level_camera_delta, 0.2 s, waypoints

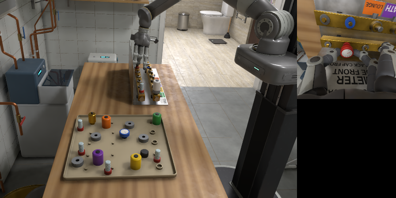R -34 583 1567, -16 98 -7, 18 -4 -98, 35, tips 0 -29 175, 30 108 170, 0 29 177, -30 95 176. Base. Camera 677, 3 47 88, 100 -6 0

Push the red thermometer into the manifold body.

R500512500500500500485t500525490i500501500m500460482r500501500 B500500500
